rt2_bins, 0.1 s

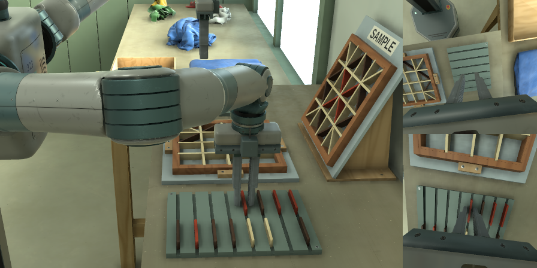R 588 -221 14, 0 0 -100, 100 0 0, 18. L 530 371 156, 0 0 -100, 0 100 0, 30. Camera 455 -1127 602, 4 90 -43, 100 -4 0

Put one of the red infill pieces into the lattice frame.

0 128 128 128 128 127 128 255 128 128 128 128 128 128 195
